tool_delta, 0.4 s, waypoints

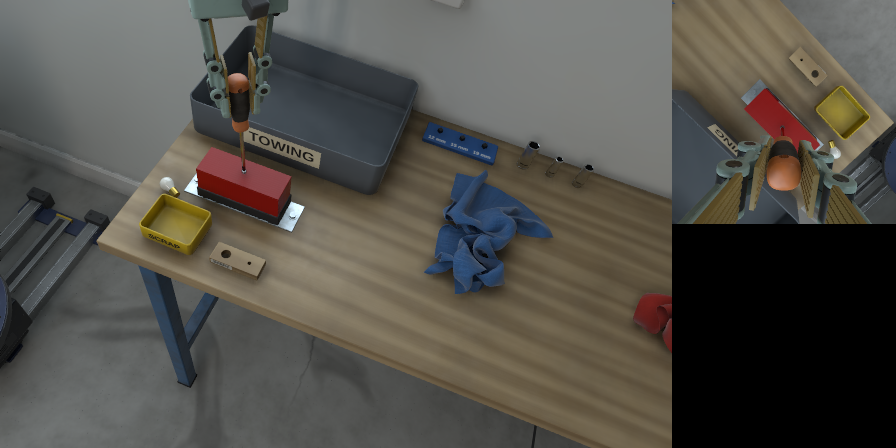R -77 570 621, 1 100 0, -95 0 -30, 31. Camera 825, 10 81 57, 99 -12 0

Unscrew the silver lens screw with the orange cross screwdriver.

R503499502500499423491
